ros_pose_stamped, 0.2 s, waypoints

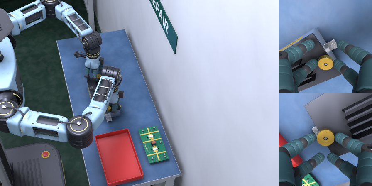R 484 -115 867, 0 0 -100, 43 90 0, 29, tips 18 -23 130, 19 22 131, -19 11 127, -19 -10 127. L 449 99 866, 0 0 -100, 51 86 0, 35, tips 19 26 131, 19 -26 131, -19 -21 129, -19 22 130. Base. Camera 253 -1244 2349, 19 61 -77, 96 -26 3
right_pose: {position: {x: 0.4838, y: -0.1145, z: 0.8671}, orientation: {x: 0.219, y: 0.976, z: 0.000, w: 0.001}}
right_gripper: {position: 0.0290}
right_thumb: {thumb_x: 0.0185, thumb_y: -0.0228, thumb_z: 0.1302}
right_index: {index_x: 0.0186, index_y: 0.0224, index_z: 0.1310}
right_middle: {middle_x: -0.0186, middle_y: 0.0108, middle_z: 0.1270}
right_ring: {ring_x: -0.0186, ring_y: -0.0097, ring_z: 0.1270}
left_pose: {position: {x: 0.4489, y: 0.0988, z: 0.8663}, orientation: {x: -0.266, y: -0.964, z: 0.002, w: 0.000}}
left_gripper: {position: 0.0350}
left_thumb: {thumb_x: 0.0186, thumb_y: 0.0256, thumb_z: 0.1310}
left_index: {index_x: 0.0186, index_y: -0.0256, index_z: 0.1310}
left_middle: {middle_x: -0.0186, middle_y: -0.0215, middle_z: 0.1294}
left_ring: {ring_x: -0.0186, ring_y: 0.0217, ring_z: 0.1296}
base: {forward: 0.0000, left: 0.0000, turn_left: 0.000}

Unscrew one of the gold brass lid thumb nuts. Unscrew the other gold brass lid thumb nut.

right_pose: {position: {x: 0.4756, y: -0.1233, z: 0.8665}, orientation: {x: 0.536, y: 0.844, z: 0.000, w: 0.001}}
right_gripper: {position: 0.0369}
right_thumb: {thumb_x: 0.0185, thumb_y: -0.0258, thumb_z: 0.1302}
right_index: {index_x: 0.0186, index_y: 0.0270, index_z: 0.1310}
right_middle: {middle_x: -0.0186, middle_y: 0.0227, middle_z: 0.1301}
right_ring: {ring_x: -0.0186, ring_y: -0.0227, ring_z: 0.1300}
left_pose: {position: {x: 0.4580, y: 0.1066, z: 0.8657}, orientation: {x: -0.573, y: -0.820, z: 0.002, w: 0.001}}
left_gripper: {position: 0.0354}
left_thumb: {thumb_x: 0.0186, thumb_y: 0.0260, thumb_z: 0.1310}
left_index: {index_x: 0.0186, index_y: -0.0259, index_z: 0.1310}
left_middle: {middle_x: -0.0186, middle_y: -0.0248, middle_z: 0.1304}
left_ring: {ring_x: -0.0186, ring_y: 0.0238, ring_z: 0.1305}
base: {forward: 0.0002, left: 0.0003, turn_left: 0.000}
